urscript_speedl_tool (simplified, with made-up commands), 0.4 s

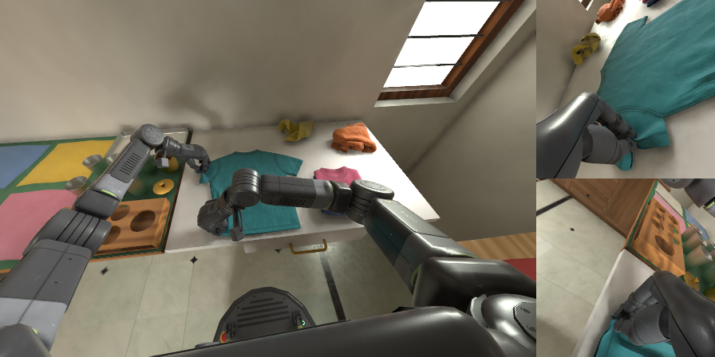R -153 531 229, 0 100 0, -100 0 -6, 0, tips 15 37 125, 22 50 126, 3 46 124, -13 47 122, -27 49 109. L -255 531 480, 5 100 3, -88 6 -46, 0, tips 15 -40 125, 22 -51 126, 6 -50 125, -12 -47 122, -27 -49 109. Base. Head -8 48. Camera 1378, 1 77 64, 100 -1 0

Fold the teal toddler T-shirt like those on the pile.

right: speedl(in_tool([0.001, -0.004, -0.020, -0.11, -0.01, -0.03]), a=5)
right: rq_move(255)
right: set_thumb([0.000, 0.000, 0.000])
right: set_index([0.000, 0.000, 0.000])
right: set_middle([0.000, 0.000, 0.000])
right: set_ring([0.000, 0.000, 0.000])
right: set_little([0.000, 0.000, 0.000])
left: speedl(in_tool([0.004, -0.017, -0.051, -0.06, -0.04, 0.05]), a=5)
left: rq_move(255)
left: set_thumb([0.000, 0.000, 0.000])
left: set_index([0.000, 0.000, 0.000])
left: set_middle([0.000, 0.000, 0.000])
left: set_ring([0.000, 0.000, 0.000])
left: set_little([0.000, 0.000, 0.000])
set_base([0.000, 0.000, 0.000])
set_head([0.00, 0.00])
